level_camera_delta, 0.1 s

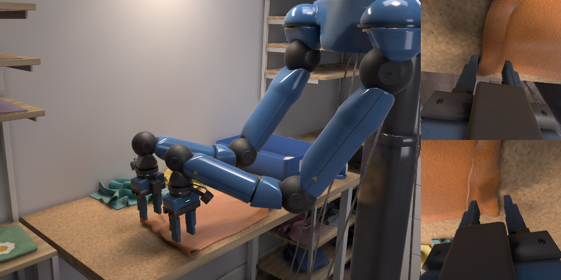R -177 563 1238, 5 100 5, -70 7 -71, 44. L -67 564 1105, 5 100 5, 70 -7 71, 44. Base. Camera 615, 0 26 97, 100 -1 0

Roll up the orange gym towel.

R502517504505500495500 L495516498506500495494 B500500500
